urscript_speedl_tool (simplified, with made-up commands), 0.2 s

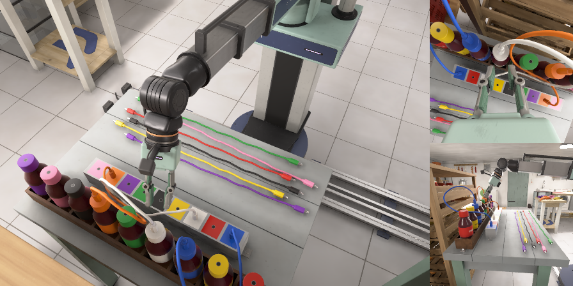R -125 639 330, -12 85 -52, -99 -5 14, 27. Base. Camera 1666, -1 80 60, 100 1 0

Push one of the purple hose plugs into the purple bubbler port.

speedl(in_tool([-0.205, 0.009, -0.151, -0.12, -0.78, -0.72]), a=5)
rq_move(184)
set_base([0.000, 0.000, 0.00])
